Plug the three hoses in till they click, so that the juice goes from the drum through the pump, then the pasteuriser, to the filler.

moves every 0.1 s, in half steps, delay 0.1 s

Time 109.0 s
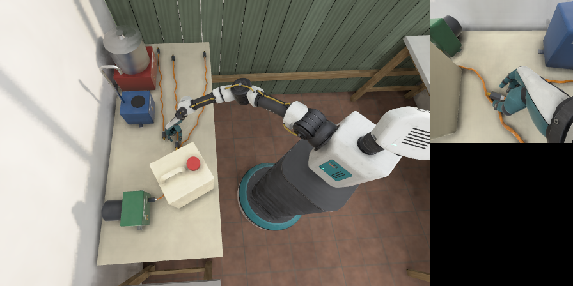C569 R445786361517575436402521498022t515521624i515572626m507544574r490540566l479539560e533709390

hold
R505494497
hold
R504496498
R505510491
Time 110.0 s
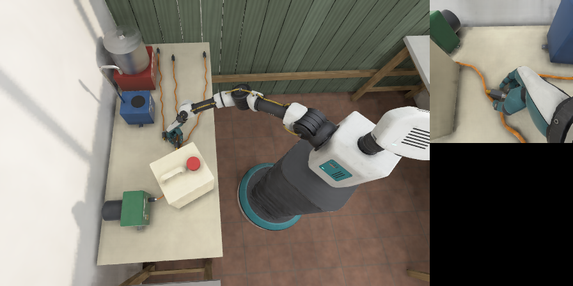C569 R445793360517575436402521498022t515521624i515572626m507544574r490540566l479539560e534717386

R504508498
R505504497501500498500
Ri499502500
Rt500505500i499496500
hold
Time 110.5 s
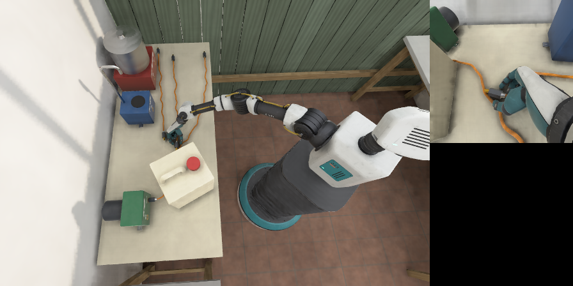C569 R445796360516575436402520499021t515521624i516571625m507544574r490540566l479539560e533720384

hold
R510502498t500504500i500496500
Ri500496500
Rt500503500i500496500
Rt500503500i500496500
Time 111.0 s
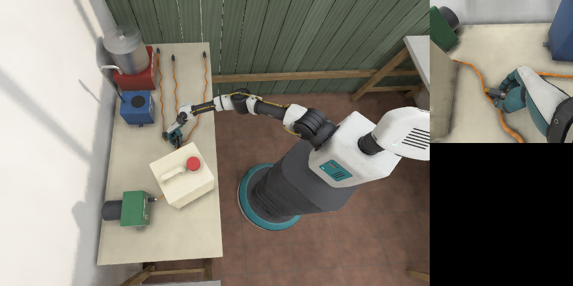C569 R445796360517575436402520499012t515528624i516566625m507544574r490540566l479539560e533719384

Rt500504500i499501500
hold
Rt500505499i500494499
Rt501515495i502482494m500500497r500500498l500500498
Rt503525490i505472489r500500497
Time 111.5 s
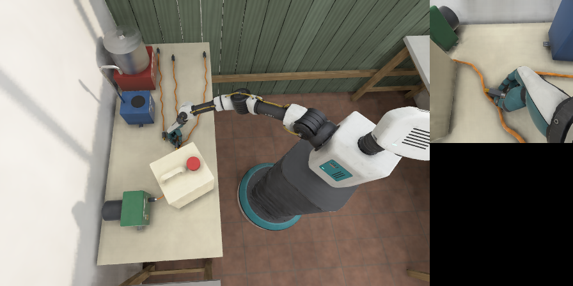C569 R445796359517575436402521498008t515531624i516564625m507544574r490540566l479539560e533720384

Rt503528488i505472487m500500497l501500497
Rt503529488i505473488m500500497r500500497
Rm500500497r500500497l501501497
Rm500500497
Rm500500497r500500497l500500498
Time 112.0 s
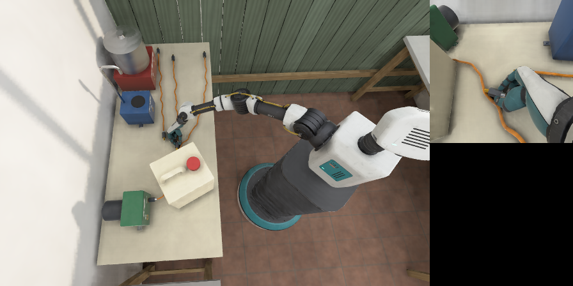C569 R445796360517575436402521498006t516532624i516561625m507544570r491540562l479539556e533720384

R504494498m500500497l500500498
R506482499m500500497r500501497l500500498
R506468499t502525490i503475489m500500497l500501498
R507458501t503517494i502483494m500500497r499501498l500501498
R507460501t504512496i500488496r499501498
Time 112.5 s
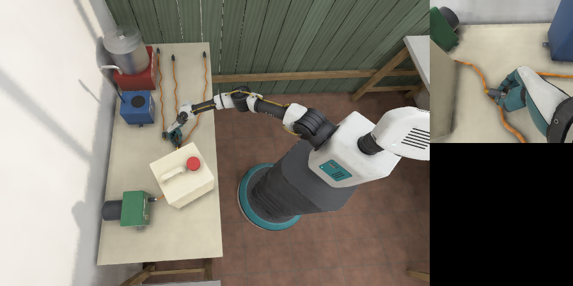C569 R446794360517575436402521499005t513532624i518561625m507544565r491541558l479540553e534717387

R506474499m500501498l500501499
R504488498r500502499
Ri501489496
hold
B499500500
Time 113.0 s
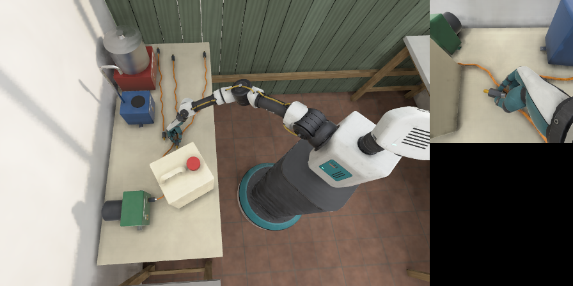C569 R446789360517575436402521499007t514531624i516561625m507545562r490542556l478542551e534711390

B494504500
B485512500
B474520500
B464526500
B457531500
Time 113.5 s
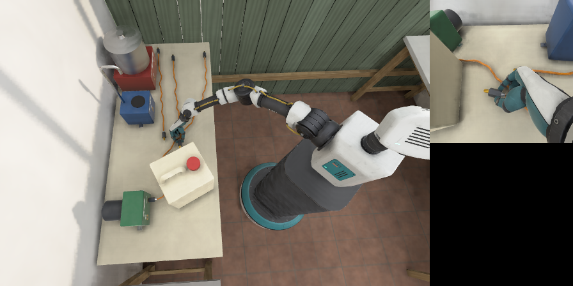C569 R452790361518575436402522498007t515531624i516562625m507545562r490543556l478542551e542710391

R512490502 B453534500
R506494499 B452535500
B454533500
B458530500
R497500497t504513497 B465526500
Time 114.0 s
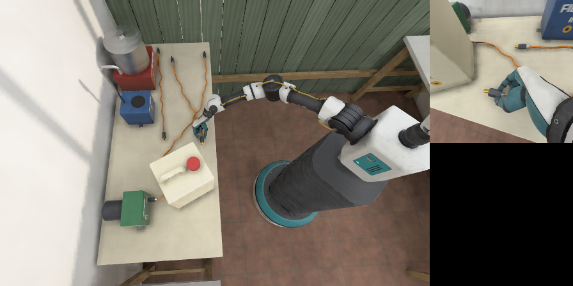C569 R485788366517575436402521498007t515531624i516562625m507545562r490543556l478542551e572710397

B475519500
B485511500
hold
hold
hold
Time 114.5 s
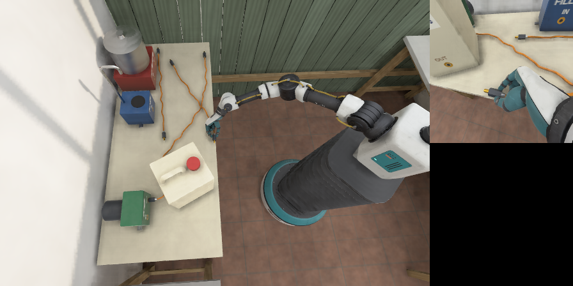C569 R500788369517575436402521498007t515531624i516561625m507545562r490543556l478542551e587712398

hold
hold
hold
hold
hold
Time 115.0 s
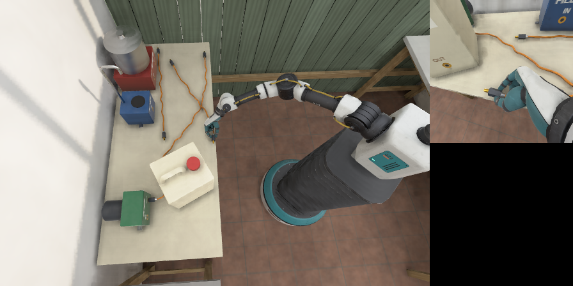C569 R499789369517575436402521498007t516531624i516561625m507545562r490543556l478542551e587711399

hold
R501494483500504497500
R502492468501508496500
R499492463501510496500
R493492461501512496500
